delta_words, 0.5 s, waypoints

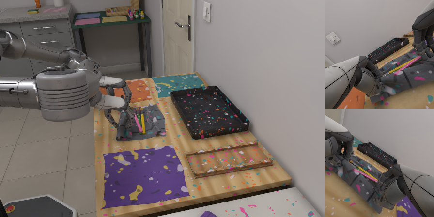R -181 571 908, 10 99 11, 97 -12 21, 23, tips 15 31 134, 25 70 136, 6 70 135, -11 70 131. L -190 576 1066, 27 96 -3, -94 26 -22, 0, tips 18 -45 133, 25 -60 135, 7 -59 134, -11 -56 131. Base. Camera 1427, -2 49 87, 100 4 0

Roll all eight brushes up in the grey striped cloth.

R left 4 down 12 tipleft 1 open 27t498487500i500513500m500514500r500514500 L open 1t500497499i499503499m500500500r500500500 B500500500
